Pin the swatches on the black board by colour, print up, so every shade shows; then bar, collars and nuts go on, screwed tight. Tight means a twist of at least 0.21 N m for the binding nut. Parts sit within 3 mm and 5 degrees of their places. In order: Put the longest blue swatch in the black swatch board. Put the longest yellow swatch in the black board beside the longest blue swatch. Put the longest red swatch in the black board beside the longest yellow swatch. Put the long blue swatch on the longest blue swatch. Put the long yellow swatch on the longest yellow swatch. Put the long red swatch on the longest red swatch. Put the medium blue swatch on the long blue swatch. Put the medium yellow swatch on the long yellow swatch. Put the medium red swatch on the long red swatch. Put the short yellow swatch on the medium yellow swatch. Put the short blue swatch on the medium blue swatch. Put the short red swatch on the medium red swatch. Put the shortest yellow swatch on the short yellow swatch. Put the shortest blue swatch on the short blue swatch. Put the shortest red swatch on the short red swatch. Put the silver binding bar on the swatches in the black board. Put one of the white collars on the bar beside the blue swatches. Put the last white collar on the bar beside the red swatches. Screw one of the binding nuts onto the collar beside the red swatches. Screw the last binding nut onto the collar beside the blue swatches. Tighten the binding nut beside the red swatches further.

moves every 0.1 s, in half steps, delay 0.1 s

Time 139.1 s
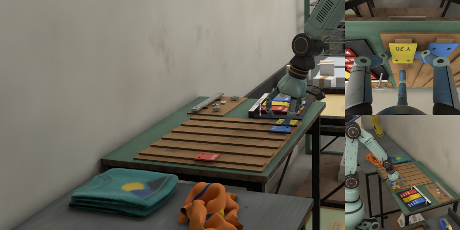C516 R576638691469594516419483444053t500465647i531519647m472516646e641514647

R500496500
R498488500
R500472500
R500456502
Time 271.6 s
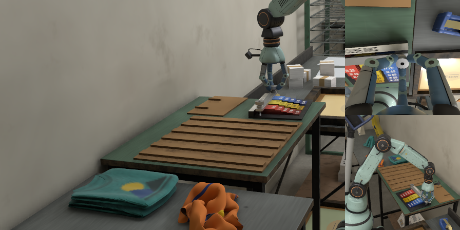C516 R584630769500600501590499544023t500481646i517509646m482510646e628526707

R502500500502618500500i488498495m510494495
R500500498502618498500
R500500498500610498500
R500500500500570500500
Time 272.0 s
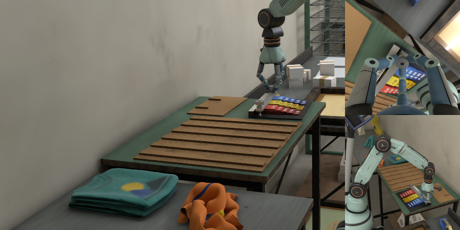C516 R584630769500600501591500458023t500481646i517510646m482510646e628525707

hold
R500500498t500506497i490498496m508496496
Rt500505498i492499497m507496497
Ri491499497m509495496
Rt500503499i495499498m505498498
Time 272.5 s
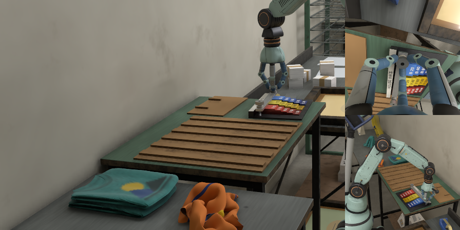C516 R584630769500600501574500433024t500481646i517510646m482511646e628525707

R500500498500498500500t500501500i499500500m501500500
R500500498500482500500t500498500i502501500m498501500
R500500498500456500500t500496500i503502500m496502500
R500500500498428500500t500496500i503502500m496502500
R500500500498404500500i503502500m498501500
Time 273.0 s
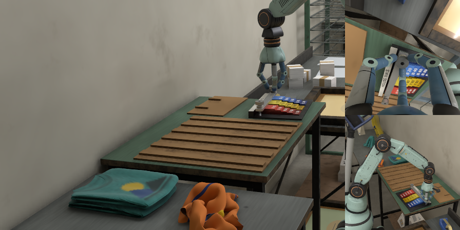C516 R584630769500600501588500452030t500477647i519512646m479512646e628525707

R500500500500390500500t500498500
R500500500500382500500i502501500
R500500500498384500500t500499500m499500500
R500500500498384500500t500499500
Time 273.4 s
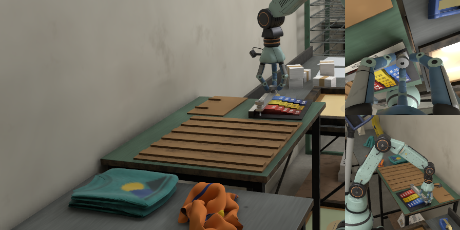C516 R584630769501600501594499533035t500475647i522513646m478513646e628525707

R500500500498382502500
R500500500498382502500
R500500502500384500500
R500500502500384500500
